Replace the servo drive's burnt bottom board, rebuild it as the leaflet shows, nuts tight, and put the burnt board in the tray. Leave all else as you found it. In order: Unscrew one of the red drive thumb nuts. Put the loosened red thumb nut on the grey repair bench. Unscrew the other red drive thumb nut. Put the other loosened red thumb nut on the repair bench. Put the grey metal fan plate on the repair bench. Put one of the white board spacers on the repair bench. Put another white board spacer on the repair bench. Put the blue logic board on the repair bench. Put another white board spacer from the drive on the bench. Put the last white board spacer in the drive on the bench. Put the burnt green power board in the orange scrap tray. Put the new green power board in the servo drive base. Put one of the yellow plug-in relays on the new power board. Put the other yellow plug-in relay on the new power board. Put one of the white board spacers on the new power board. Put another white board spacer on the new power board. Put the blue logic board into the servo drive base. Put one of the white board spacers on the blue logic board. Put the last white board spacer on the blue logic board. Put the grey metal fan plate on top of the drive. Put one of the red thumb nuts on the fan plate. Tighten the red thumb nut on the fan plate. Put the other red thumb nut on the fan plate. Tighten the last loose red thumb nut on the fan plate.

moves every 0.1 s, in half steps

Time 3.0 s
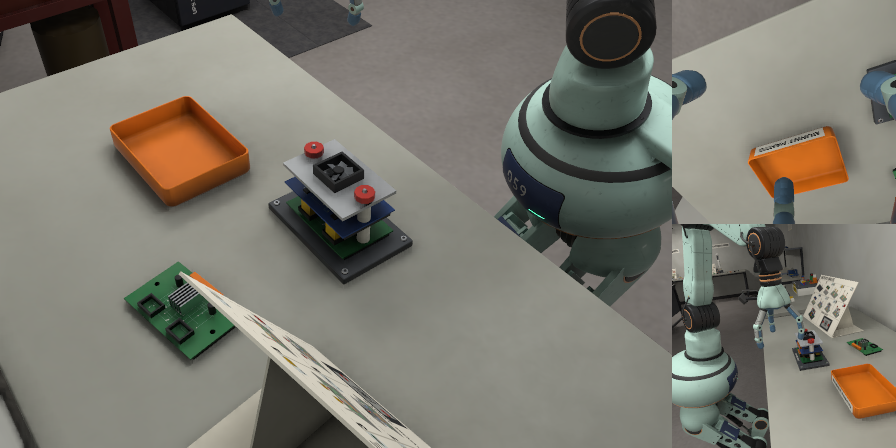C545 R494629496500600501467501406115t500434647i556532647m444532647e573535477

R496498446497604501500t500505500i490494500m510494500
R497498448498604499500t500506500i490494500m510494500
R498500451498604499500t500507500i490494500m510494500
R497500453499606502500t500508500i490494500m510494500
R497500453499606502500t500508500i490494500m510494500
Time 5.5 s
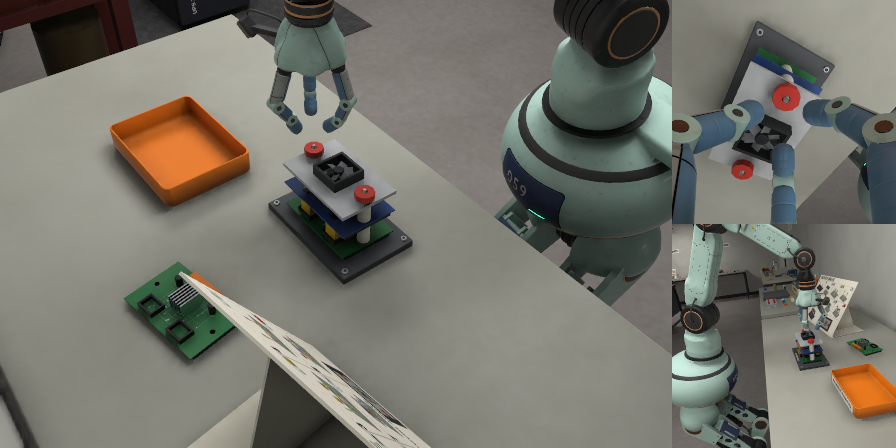C545 R492644444500600500582500558034t500475646i521512646m479512646e565538468

R502516501
R503534503
R501544503
R500544500
R500536500
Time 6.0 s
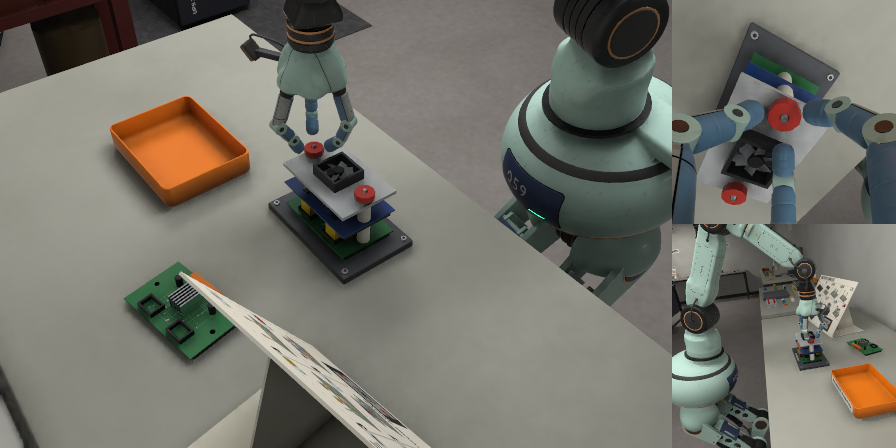C545 R493653444500600500582500558034t500475646i521512646m479512646e561540467

R500522500
R500512500
hold
Rm499501501
hold
Rt500505500i497499500m502499501
Ri497499501m503498501
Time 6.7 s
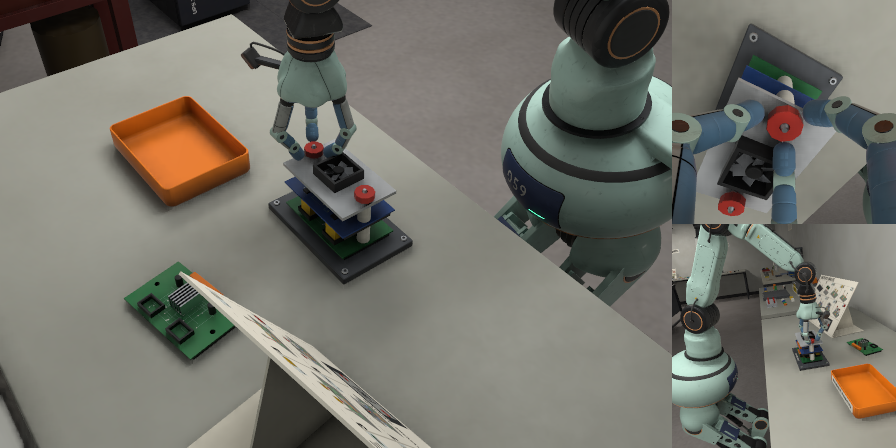C545 R493655444500600500582500558032t500476646i521512646m480512646e559541466

R500500500500494500500
R500500500500456500500t500505500i496498500m504497500
R500500500500416500500t500499500i495497500m505497500
R500500500500398500500t500499500i498498500m501500500
R500500500500394500500t500504498i496496497m506498497
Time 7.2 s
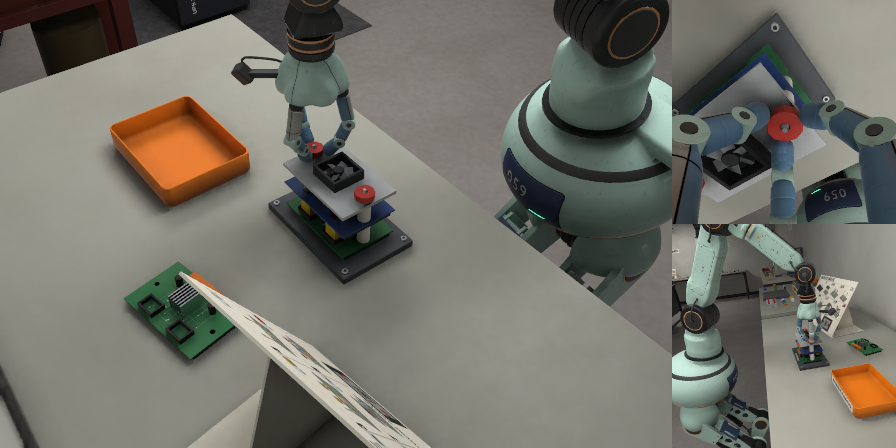C545 R493655444500600500542500591026t500479647i517512648m482509648e559541466

R498500499500392500500t500509497i491493495m511496495
R498500499500392500500t500511496i487491493m514493493
R498498499500394500500m514494493
R497498501500394500500i489491494
R500500500500392500500
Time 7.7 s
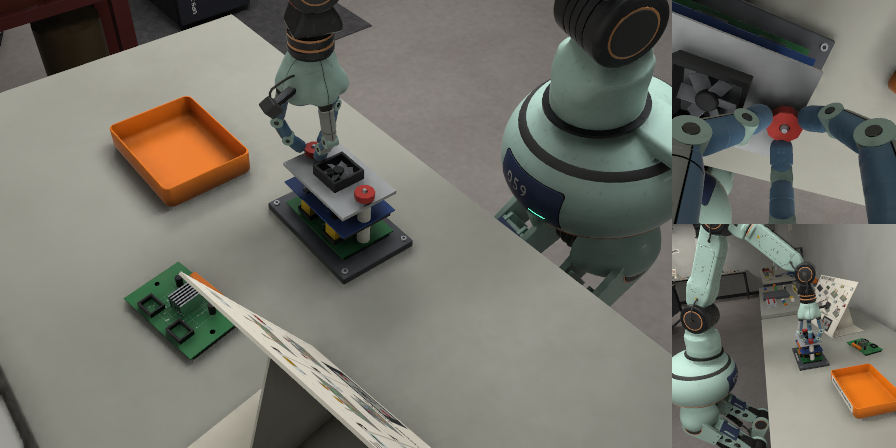C545 R493655444500600500444500583022t500481646i515511646m482508647e559541466

R500500500500394500500i490492494m515495493
R498500499500394500500
R498500499502392501500
R498498499502392501500
R498498499500394500500
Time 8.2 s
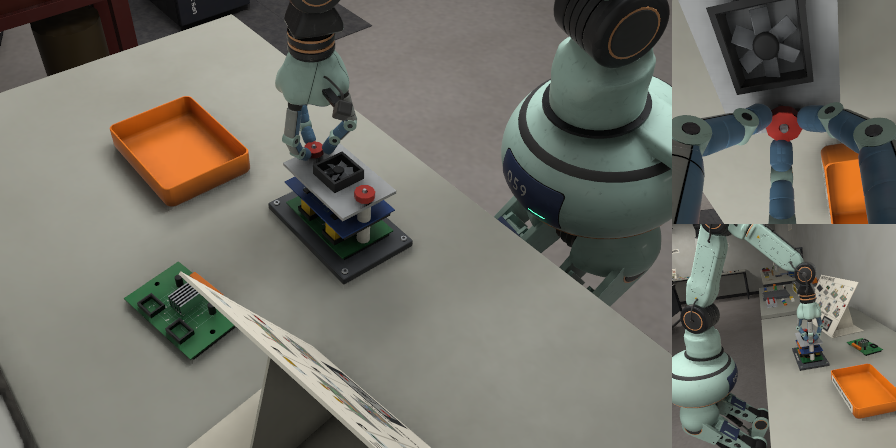C545 R493655444500600501400500496022t500481646i515511646m482508647e559541466

R498500499500394500500
R498500499500394500500
R498500499500392500500
R498500499500394500500
R498500499500392500500
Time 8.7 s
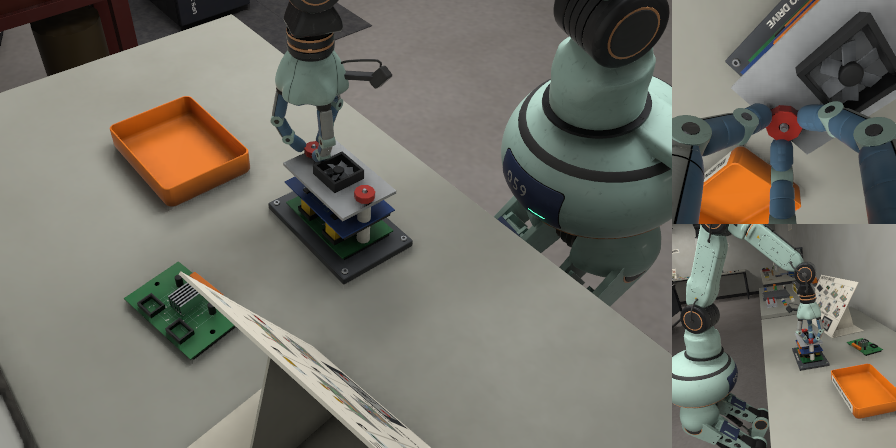C545 R493655444500600500451500413022t500481646i516511646m483508647e559541466

R501500498502394501500
R501500498502394501500
R500500500500394500500
R500500500500394500500
R500500500500394500500
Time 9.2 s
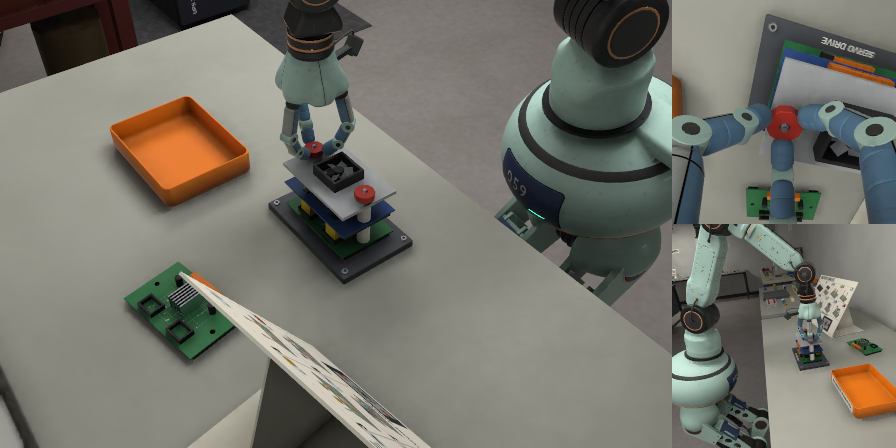C545 R493655444500600500547500412022t500481646i516511646m483508647e559541466

R500500500500392500500
R500500500500394500500
R500498500502392501500
R500500500502400501500
R500500500500438500500
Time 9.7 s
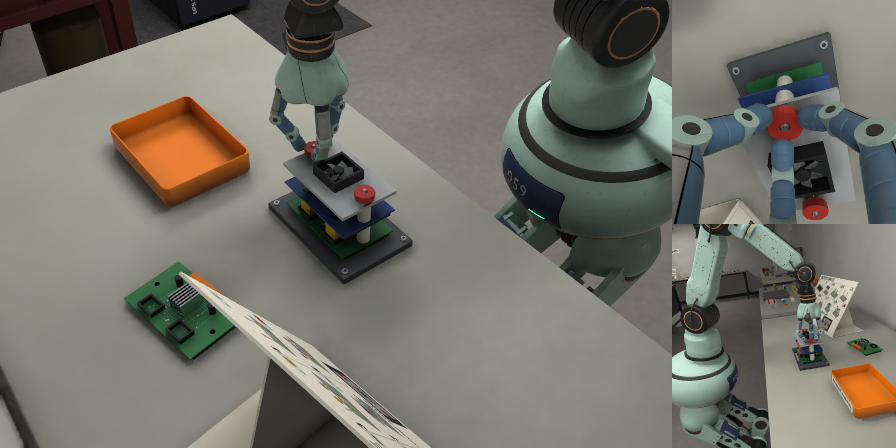C545 R493655444500600500600500492022t500481646i516511646m483508647e559541466

hold
Rt500508496i491494496m512496495
R500500500500500500500t500507497i493495497m510497496
Rt500505498i495497498m508498497
R500498500t500502500i498499499m503499499
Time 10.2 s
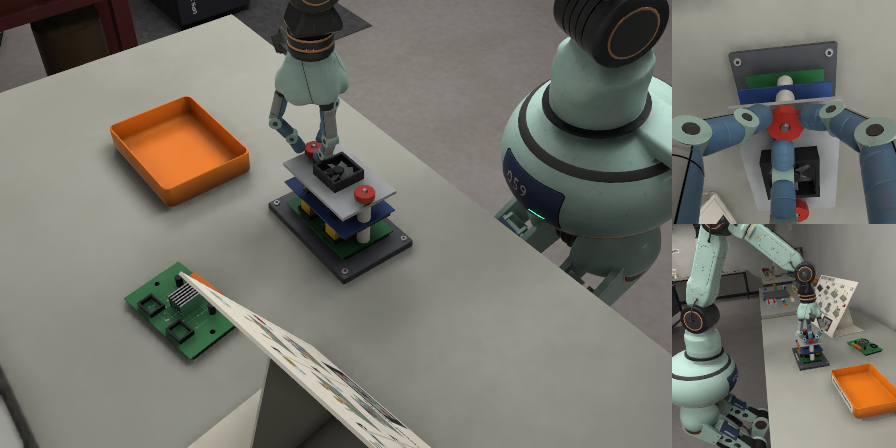C545 R493655444500600500600500502023t500482646i517511647m483509647e559541466

R500496500500502500500t500499500i501500500m499500500
R500494500500516500500t500497500i502501500m497501500
R500494500500534500500t500496499i503501499m497502499
R500496500500566500500
R500496500500596500500t500498500i502500500m498502500
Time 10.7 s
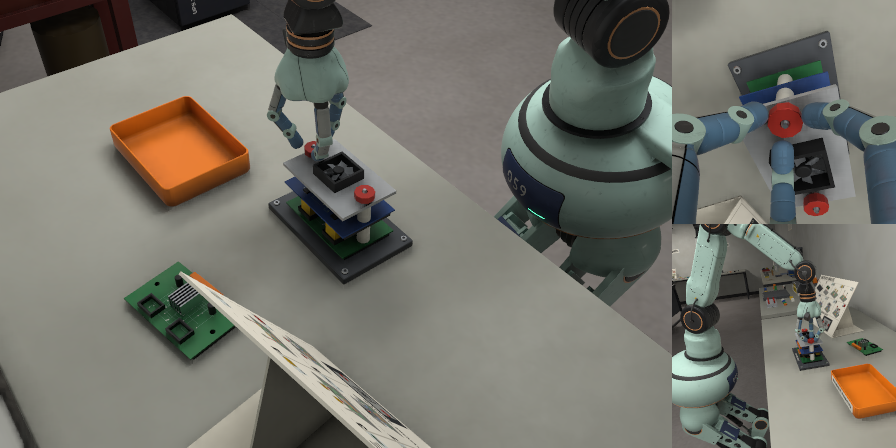C545 R493654444500600500596500474030t500477646i519513646m480510646e560540466

R500496500498608499500t500499500
R500500500498608499500
R500500500500608500500t500499500
R500500500500610500500
R500500500500608500500
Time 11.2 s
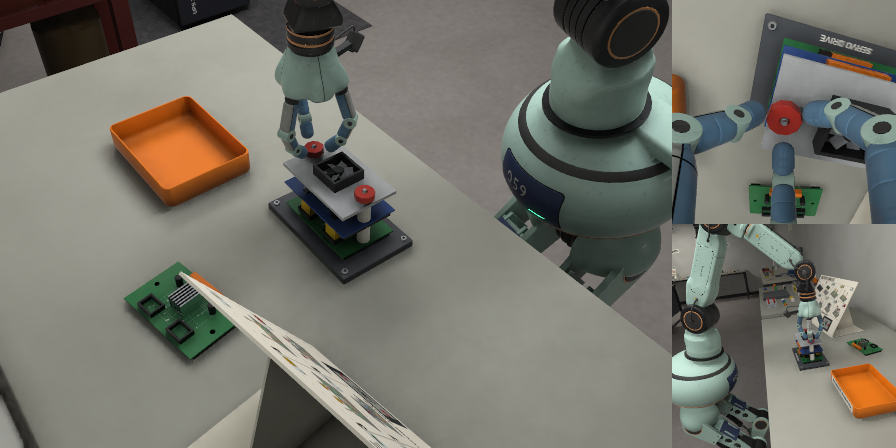C545 R493653444500600500526500404032t500476646i521512647m479511647e560540467

R500500500500608500500
R500500500498610499500
R500500500498610499500
R500500500500610500500
R500500500500610500500
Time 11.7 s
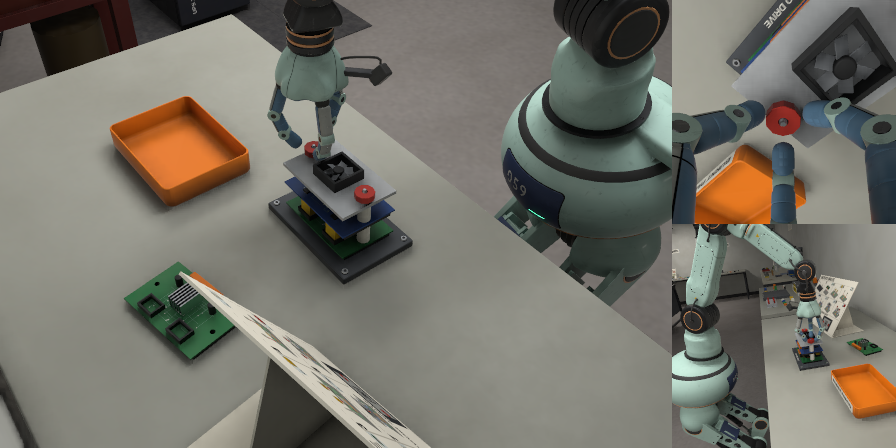C545 R493654444500600500431500428032t500476646i521512647m479511647e560540466

R500500500500610500500
R500500500498608499500
R500500500497610501500
R500500500499608502500
R500500500500610500500
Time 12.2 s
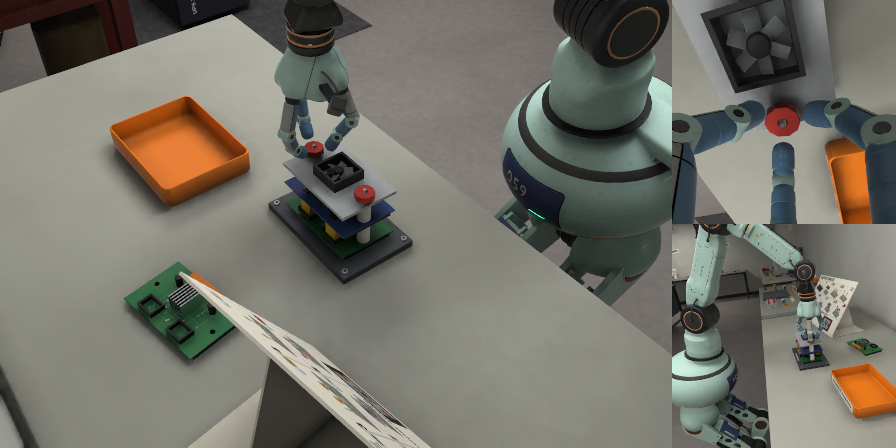C545 R493654444500600500403500524032t500476646i521512647m479511647e560540467

R500500500500610500500
R500500500498610499500
R500500500498608499500
R500500500500608500500
R500500500500610500500
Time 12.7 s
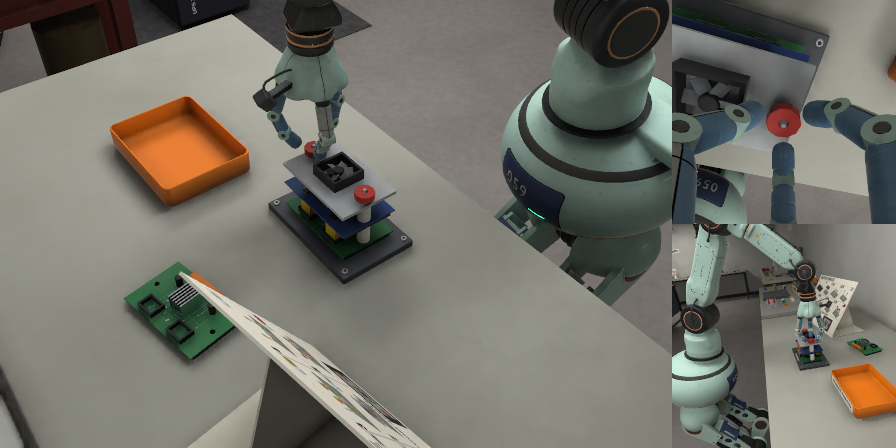C545 R493654444500600500471500596032t500476646i521512647m479511647e560540467

R500500500500610500500
R500500500500610500500
R500500500500608500500
R500502500499604502500
R500506500499580502500
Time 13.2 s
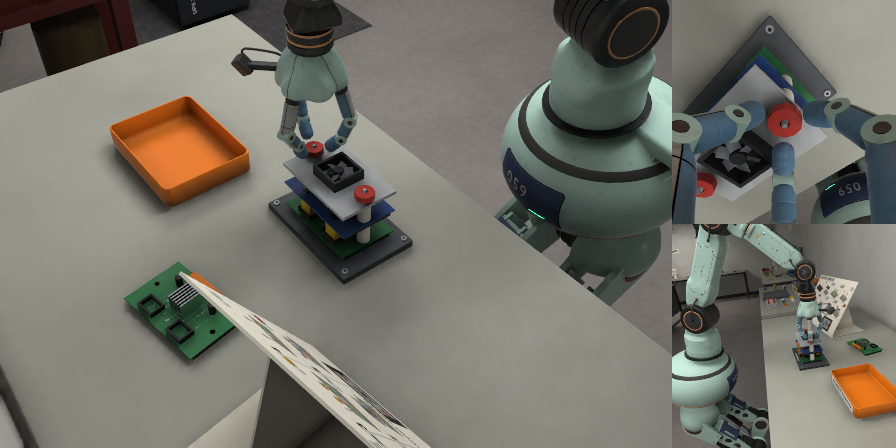C545 R493654444500600500567500574032t500476646i521512647m479511647e560540467

R500510500500548500500
R500508500500522500500
R500502500500506500500
hold
hold
R500500500500500500500t500504501i496497500m505498500
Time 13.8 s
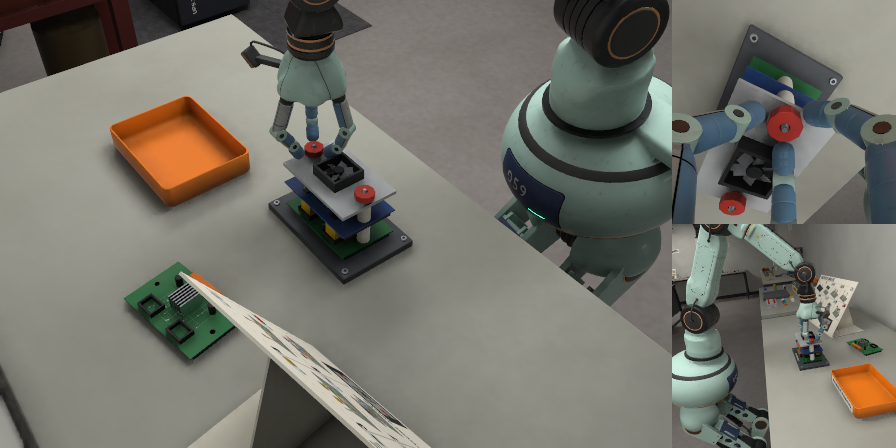C545 R493655444500600500582500557032t500476646i521512647m479512647e559541466

hold
Rt500504500i496497500m505497500
Rt500506500i496497500m501500500
Rt500506500i500500499
Rt500502499i497498498m504498498
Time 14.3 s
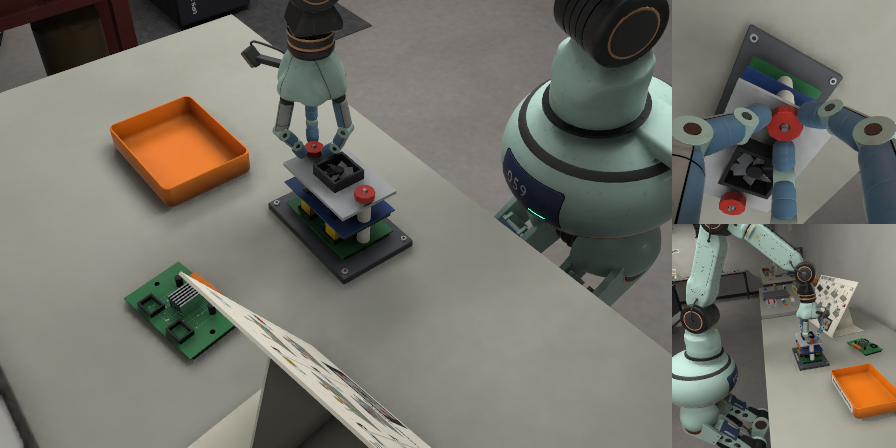C545 R493655444500600500582500557025t500481648i518511647m482511647e559541466

Rt500504497i492496496m509494496
Rt500506496i489493495m512492494
R500500500500492500500m511493495
R500500500500456500500t500507497m511494495
R500500500500416500500
R500500500500396500500t500508496i490494495m512495494
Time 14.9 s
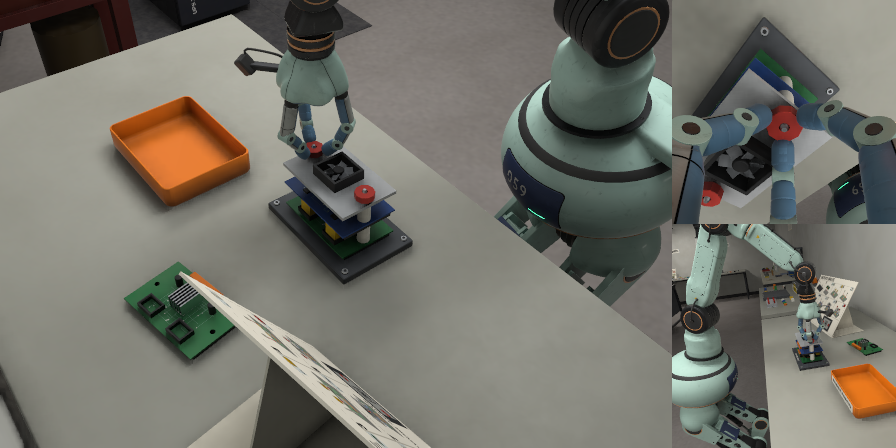C545 R493655444500600500559500581023t500481646i517510646m483509647e559541466

R500500500500394500500t500509496i488493495m514494494
R500500500502394501500i488493494m514493493
R500500500502392501500
R498502499500392500500
R498502499500394500500
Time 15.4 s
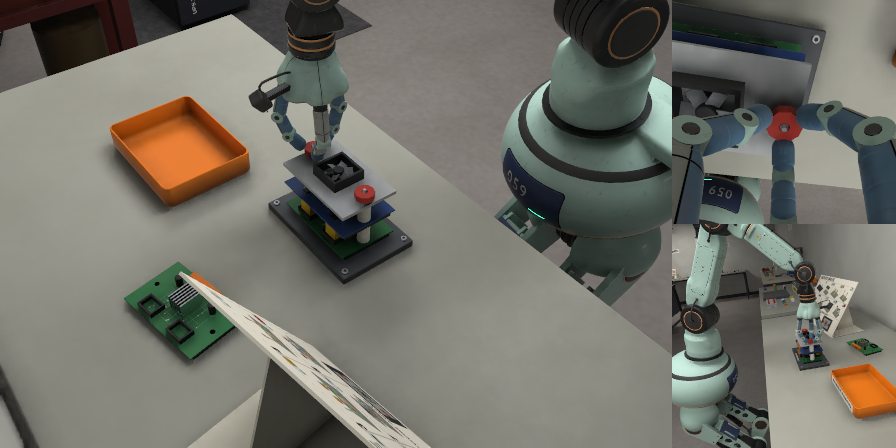C545 R493655444500600500462500593022t500482646i516510646m483509647e559541466

R500500500500394500500
R500500500500392500500
R498502499502394501500
R498502499502394501500t500509496m515494493
R498500499501394498500
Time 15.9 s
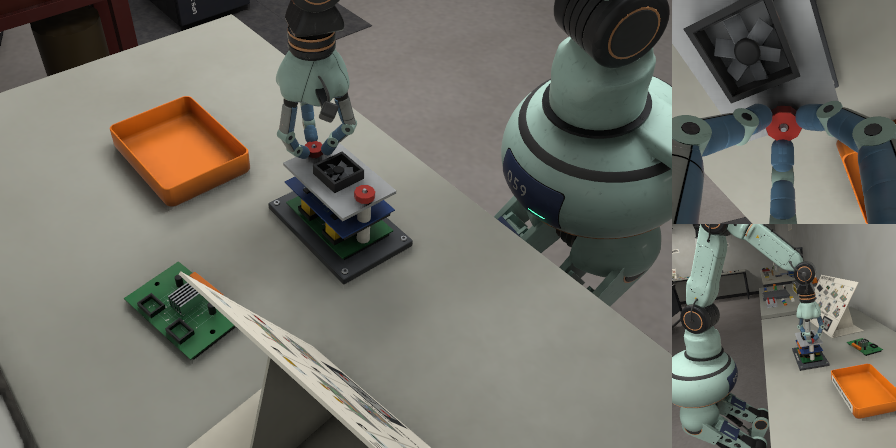C545 R493655444499600500401499517022t500481646i516510646m483509647e560541466

R498500499501392498500
R498502499500394500500
R500502500500394500500
R498500499502394501500
R498500499502392501500
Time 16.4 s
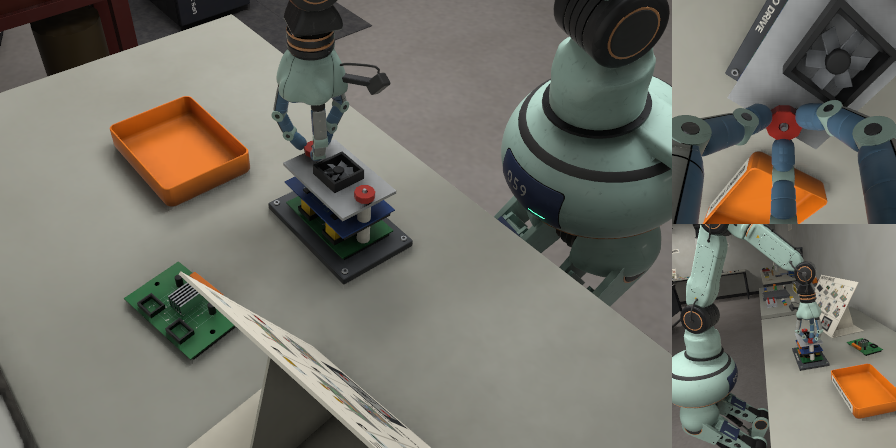C545 R493655444500600500434500425022t500481646i516509646m484509647e559541466

R500502500500394500500
R500502500500392500500
R498502499500394500500
R498502499500394500500
R500502500502392501500
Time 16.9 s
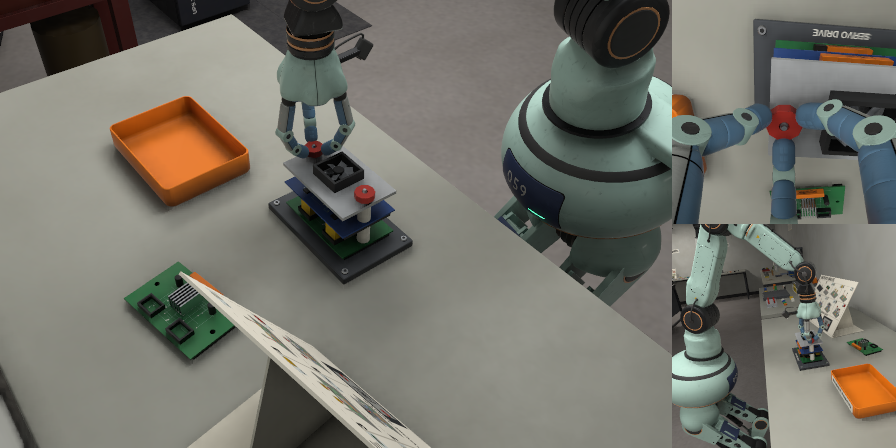C545 R493655444500600500529500404022t500481646i517509646m484509646e559541466

R500500500502394501500
R500502500500394500500
R500502500500394500500
R500502500500394500500
R500502500502400501500
